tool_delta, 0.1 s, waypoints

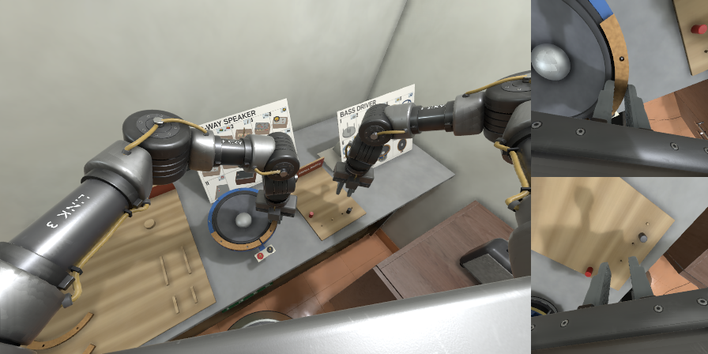R 271 632 425, 0 100 0, 97 0 -26, 26. L 31 633 323, 0 100 0, 98 0 -20, 16. Base. Camera 763, 0 79 61, 100 0 0

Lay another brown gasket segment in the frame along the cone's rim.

R500500500500500502500 L499500505500500500494 B500500500
